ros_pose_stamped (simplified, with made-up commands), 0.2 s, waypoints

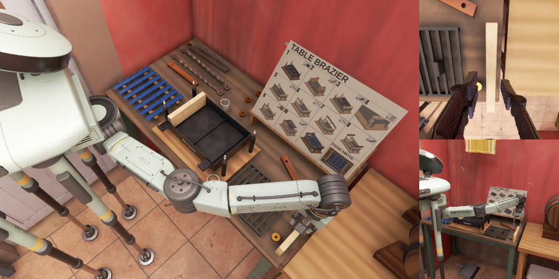R 659 -518 127, -1 1 -100, 27 -96 -1, 36. Base. Camera 281 -621 1022, 25 48 -84, 89 -46 0
pose: {position: {x: 0.6589, y: -0.5181, z: 0.1270}, orientation: {x: -0.990, y: -0.137, z: 0.005, w: 0.004}}
gripper: {position: 0.0358}
base: {forward: 0.0000, left: 0.0000, turn_left: 0.000}

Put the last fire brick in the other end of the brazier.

pose: {position: {x: 0.6615, y: -0.5202, z: 0.1169}, orientation: {x: -0.990, y: -0.138, z: 0.002, w: 0.000}}
base: {forward: 0.0000, left: -0.0001, turn_left: 0.000}
